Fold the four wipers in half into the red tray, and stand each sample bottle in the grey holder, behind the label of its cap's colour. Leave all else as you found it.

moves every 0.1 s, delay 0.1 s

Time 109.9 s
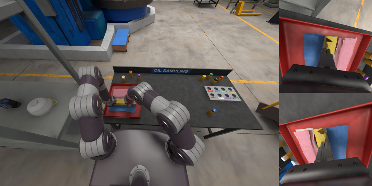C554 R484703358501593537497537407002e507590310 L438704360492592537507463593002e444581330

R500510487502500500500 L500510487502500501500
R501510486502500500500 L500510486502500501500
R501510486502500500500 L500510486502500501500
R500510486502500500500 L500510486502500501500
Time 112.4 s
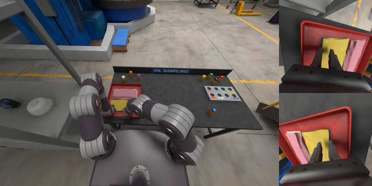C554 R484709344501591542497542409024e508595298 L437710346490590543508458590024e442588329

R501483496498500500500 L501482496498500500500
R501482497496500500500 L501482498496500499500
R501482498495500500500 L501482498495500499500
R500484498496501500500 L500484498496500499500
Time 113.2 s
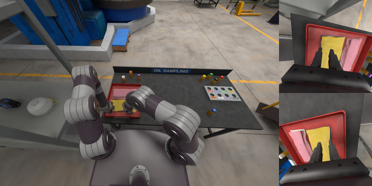C554 R484698343501594535497535406024e507583300 L437698344492593535507466594024e442575325

hold
hold
hold
Re499500500 Le501500496
R501499499500500500540 L501499500500499500540
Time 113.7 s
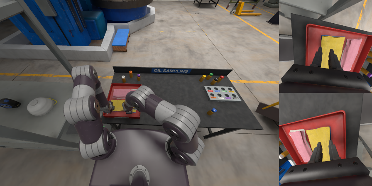C554 R484698343501594535497535406024e507582300 L437698344492593535507466594024e442575325

R502498501499503501540 L502497501499496499540
R503496505497507503539 L503495504498493497526
R505495508496510504500 L504495506497490495500
R506494511496512504500 L505494508496487494500
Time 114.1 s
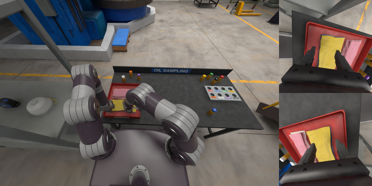C554 R485696345501595530485530406065e507580304 L438696346493595530494469595064e444572324

R506494511495515504500 L506493509496484494500
R506493512495516504500 L507493509496483494500
R507493513495516505500 L507493509496483494500
R507494513495516505500 L506493510496483494500
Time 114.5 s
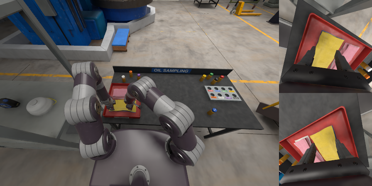C554 R487694350501597523464522409065e509577310 L440694350495597524471476592064e446569324

R507495513496516504500 L506494510497484495500
R507496513496517503500 L506495510497484495500
R506496513497517503500 L506496510497483495500
R506495514497517503500 L507496510497483495500
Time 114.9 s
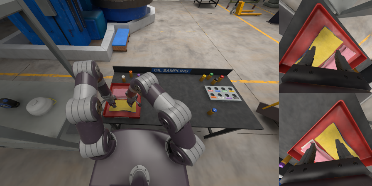C554 R489692356501599517441514420065e511577315 L442692355497598518446483583064e448569325

R507496514497517503500 L508496510497483495500
R507496514497517503500 L508495511497482496500
R507496514497517503500 L507495511497482497500
R506496514497518503500 L507496510497483497500
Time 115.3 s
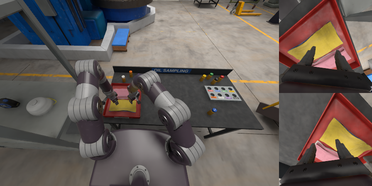C554 R492690363500599511420507440065e514579319 L445690360499599512423492564064e450569327

R507497513497518502500 L507496510498483497500
R507496514497518502500 L507497510497482498500
R507497514497518502500 L507497510497482498500
R506497514497518501500 L507497510497482498500
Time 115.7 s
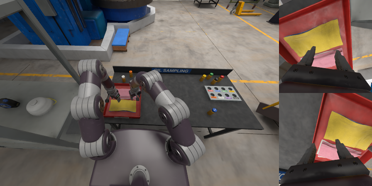C554 R495689370500600506407502464065e517582323 L448689365500600507409497541064e451570329

R507498514496518501500 L506497511497482499500
R507498515497518501500 L506498510497482499500
R507498513498517501500 L506498510497483499500
R506498512498516501500 L506498508497484500500
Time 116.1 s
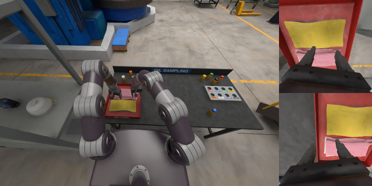C554 R497689376500600502401500487065e519586327 L450689369500600503402500519064e453572331

R505499510498513500500 L505498507498487500500
R504499508498510500500 L505499505498490500500
R502499504499506500500 L503499503499494500500
hold
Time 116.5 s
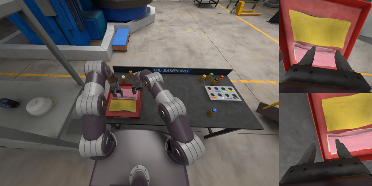C554 R498689379500600499400500503065e521590329 L452689372500600500400500503064e454574332

hold
R501499498
hold
B502500500
